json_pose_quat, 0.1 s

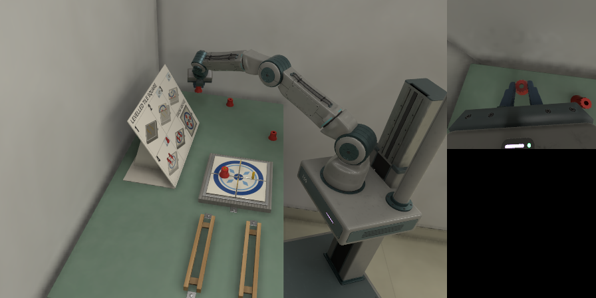R 453 -687 81, -10 -58 -81, -98 18 0, 25. Base. Camera 809 797 915, -26 -74 -62, -96 27 7
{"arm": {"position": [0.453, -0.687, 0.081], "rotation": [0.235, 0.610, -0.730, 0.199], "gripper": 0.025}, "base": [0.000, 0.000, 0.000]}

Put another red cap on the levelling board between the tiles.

{"arm": {"position": [0.452, -0.659, 0.115], "rotation": [0.236, 0.606, -0.733, 0.198], "gripper": 0.014}}
